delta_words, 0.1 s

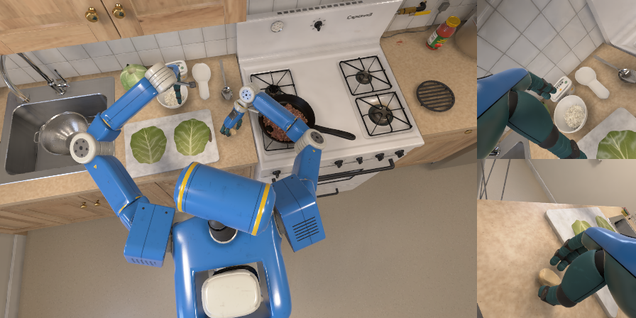R -40 1126 570, 1 100 0, -81 0 -58, 38, tips 15 21 124, 21 73 125, 4 74 125. L -238 850 611, 0 100 0, 15 0 -99, 96, tips 15 12 123, 21 -106 124, 4 -106 125. Base. Camera 2054, -1 93 36, 100 1 0

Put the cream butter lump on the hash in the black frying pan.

R down 5 open 2t500499500i500500500m500500500 L right 0 tipaway 0
